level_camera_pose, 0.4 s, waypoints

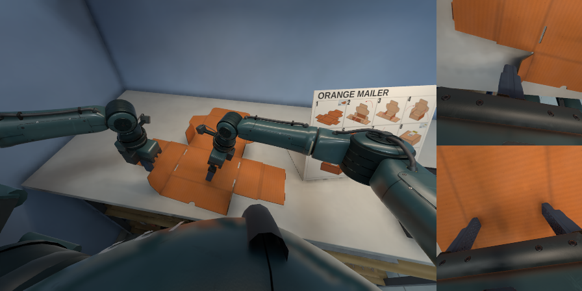R -15 492 355, -23 97 7, 29 0 96, 109. L -227 440 308, -1 100 1, 96 1 -30, 0. Base. Camera 508, 0 74 68, 100 0 0
R496623339477597507529500596109 L443610327499600501596501470000 B500500500

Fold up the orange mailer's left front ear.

R496627339476597507529500596110 L457611323501600500595500470000 B500500499
